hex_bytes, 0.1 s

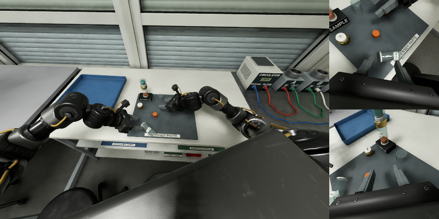R -6 514 437, -66 59 45, 56 0 83, 51. L -141 508 293, 53 79 30, 50 0 -87, 59. Head -20 53. Camera 1390, 0 80 60, 100 0 0

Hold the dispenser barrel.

7FD8047FE80080080089681B81B80C797765894759800800
